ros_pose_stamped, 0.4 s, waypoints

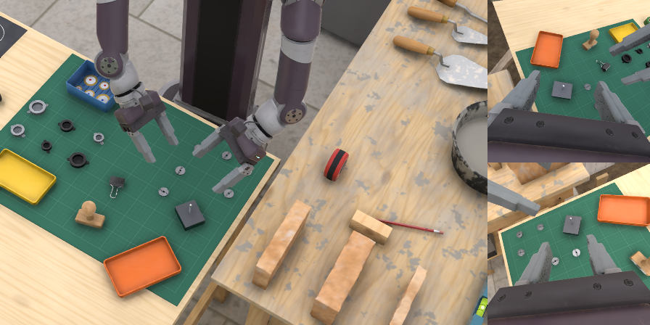R 499 126 162, 23 65 -73, 94 -33 0, 57. L 507 250 177, 60 -47 -64, -62 -78 0, 88. Camera 1377 569 1661, -52 -15 -84, -41 90 10
right_pose: {position: {x: 0.4992, y: 0.1263, z: 0.1616}, orientation: {x: -0.760, y: -0.536, z: -0.300, w: 0.213}}
right_gripper: {position: 0.0570}
left_pose: {position: {x: 0.5074, y: 0.2496, z: 0.1767}, orientation: {x: 0.855, y: -0.298, z: 0.401, w: 0.137}}
left_gripper: {position: 0.0880}

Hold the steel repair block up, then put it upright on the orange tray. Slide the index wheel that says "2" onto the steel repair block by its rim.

right_pose: {position: {x: 0.4992, y: 0.1262, z: 0.1570}, orientation: {x: -0.760, y: -0.536, z: -0.300, w: 0.213}}
left_pose: {position: {x: 0.5063, y: 0.2489, z: 0.1714}, orientation: {x: 0.856, y: -0.298, z: 0.400, w: 0.137}}
